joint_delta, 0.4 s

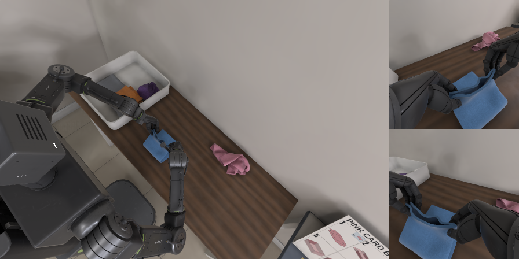R joints 18 28 -35 117 38 -75 58, 439 -36 894, -24 54 -81, 97 6 -24, 3, tips 11 33 103, 18 47 105, 3 49 104, -11 43 102, -24 46 92. L joints 59 51 -85 118 52 -50 77, 437 74 894, -28 -44 -85, -96 14 24, 5, tips 12 -32 104, 17 -50 105, 3 -49 105, -11 -45 102, -23 -46 92. Torso joints 761. Base. Camera 188 -304 1828, 40 24 -89, 70 -70 13

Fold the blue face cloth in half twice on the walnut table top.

R597501435353600517541497t503512495i500493497m500498499r500500500 L523432489341676486395495t502489496i500506498m500503499r500499500l500500500 B500500500
